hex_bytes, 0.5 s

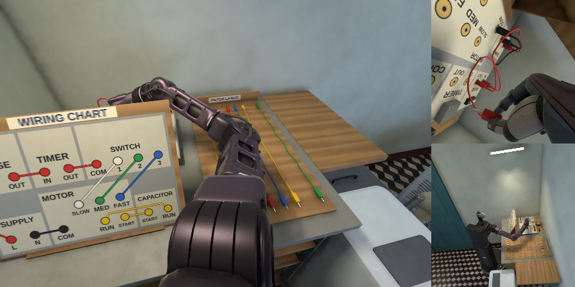R -327 350 550, -69 36 62, -63 12 -77, 2, tips 16 28 104, 16 47 106, 6 38 53, -8 36 47, -18 35 43. Base. Head -80 42. Camera 485, 0 67 74, 100 0 0

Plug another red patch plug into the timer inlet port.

A138218D497384689EFFF800800800800800800800800800800800800800800800800800800800800
